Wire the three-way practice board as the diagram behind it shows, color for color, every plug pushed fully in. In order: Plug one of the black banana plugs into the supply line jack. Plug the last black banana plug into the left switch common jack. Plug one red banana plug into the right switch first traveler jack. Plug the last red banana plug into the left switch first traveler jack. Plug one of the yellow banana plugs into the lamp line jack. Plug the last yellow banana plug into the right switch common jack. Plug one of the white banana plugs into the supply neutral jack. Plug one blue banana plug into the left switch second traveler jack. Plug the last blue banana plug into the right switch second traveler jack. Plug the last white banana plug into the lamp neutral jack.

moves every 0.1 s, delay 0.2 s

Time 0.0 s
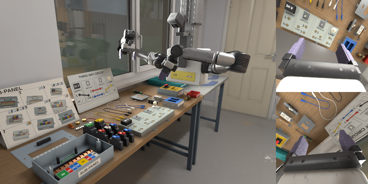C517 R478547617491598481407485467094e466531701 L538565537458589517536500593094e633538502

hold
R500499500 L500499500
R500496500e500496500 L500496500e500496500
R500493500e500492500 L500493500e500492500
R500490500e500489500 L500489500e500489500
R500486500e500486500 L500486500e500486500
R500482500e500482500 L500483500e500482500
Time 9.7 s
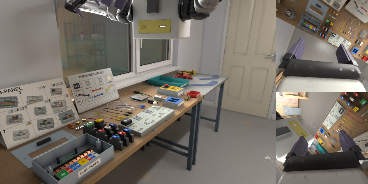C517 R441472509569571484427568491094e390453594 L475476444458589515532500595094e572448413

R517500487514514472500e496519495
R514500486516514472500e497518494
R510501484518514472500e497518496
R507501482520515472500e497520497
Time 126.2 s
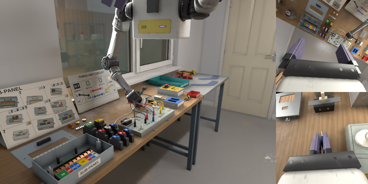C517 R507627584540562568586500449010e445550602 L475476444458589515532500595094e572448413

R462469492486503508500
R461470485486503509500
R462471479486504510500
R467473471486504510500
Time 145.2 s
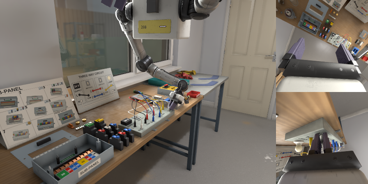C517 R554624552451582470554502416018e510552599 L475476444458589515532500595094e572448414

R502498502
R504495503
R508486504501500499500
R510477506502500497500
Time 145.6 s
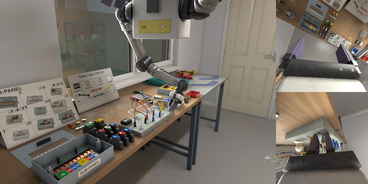C517 R554623552450582470554502416019e511552600 L475476444458589515532500595094e572448413

R510468506504500494500e496496515
R509462505505500491538e493496517
R509458505506500488500e494494520
R509457506508500486500e496492520
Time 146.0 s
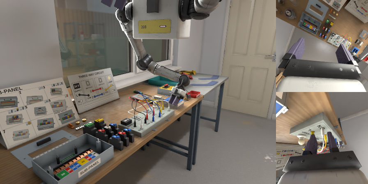C517 R558612554456586474554503416036e510550606 L475476444458589515532500595094e572448413

R510460507508500486500e500491517
R512464506507500487500e503491514
R510474506505500491500
R506484504503500494500
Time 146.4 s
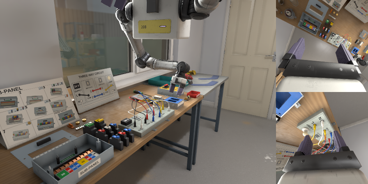C517 R562594557475596484555501416070e509546614 L475476444458589515532500595094e572448413

R503492502
hold
hold
hold
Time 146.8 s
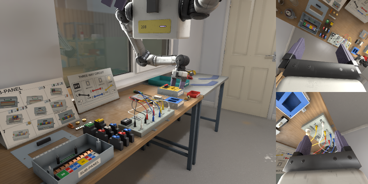C517 R565588559482598488555500416070e510545616 L475476444458589515532500595094e572448413

hold
hold
hold
hold
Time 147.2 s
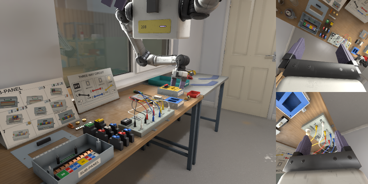C517 R565588559482598488555500416070e510545616 L475476444458589515532500595094e572448413

hold
hold
hold
hold
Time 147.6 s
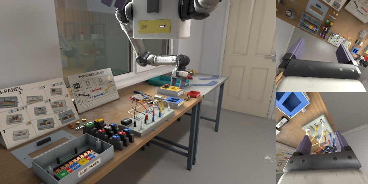C517 R565588559482598488555500416070e510545616 L475476444458589515532500595094e572448413

done
